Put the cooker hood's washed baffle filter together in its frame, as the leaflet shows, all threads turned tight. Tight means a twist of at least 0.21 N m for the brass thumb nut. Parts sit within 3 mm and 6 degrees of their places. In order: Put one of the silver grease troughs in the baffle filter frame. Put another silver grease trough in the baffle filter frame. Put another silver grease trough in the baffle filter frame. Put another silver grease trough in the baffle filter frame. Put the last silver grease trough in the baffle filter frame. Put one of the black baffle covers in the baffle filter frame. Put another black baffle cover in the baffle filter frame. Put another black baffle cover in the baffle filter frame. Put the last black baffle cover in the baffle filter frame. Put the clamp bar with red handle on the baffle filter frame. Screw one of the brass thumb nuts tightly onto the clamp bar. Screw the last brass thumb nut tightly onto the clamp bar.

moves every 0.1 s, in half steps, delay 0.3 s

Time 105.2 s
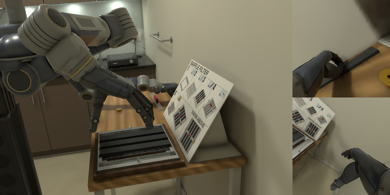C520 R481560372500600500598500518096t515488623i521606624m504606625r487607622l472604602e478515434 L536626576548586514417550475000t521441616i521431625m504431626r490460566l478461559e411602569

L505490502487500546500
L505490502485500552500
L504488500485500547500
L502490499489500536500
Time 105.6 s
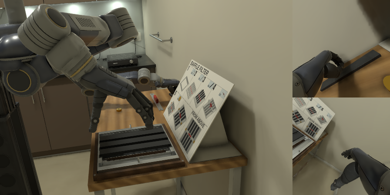C520 R482560372500600500598500518096t515488623i521606624m504606625r487607622l472604602e478515434 L536622577532594510410534473000t521441616i521431625m504431626r490460566l478461559e420592577

L499496498494500520500
L497500499
L498502501
L498500501499500498500
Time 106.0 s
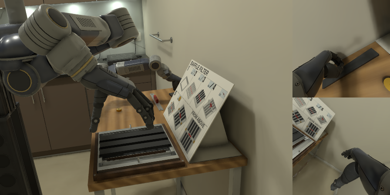C520 R482560372500600500598500518096t515488623i521606624m504606625r487607622l472604602e478515434 L536621577501600501404501471000t521441616i521431625m504431626r490460566l478461559e433580578

hold
hold
Lt495530509i502498500m502498500
Lt495537509i502495500m502495500
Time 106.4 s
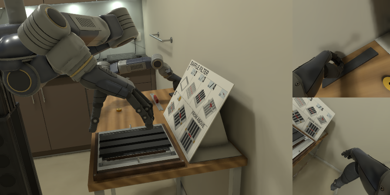C520 R481560372500600500598500518096t515488623i521606624m504606625r487607622l472604602e478515434 L536621577500600500404500471000t521441616i521431625m504431626r490460566l478461559e433580578

Lt495536507i502495500
hold
hold
hold
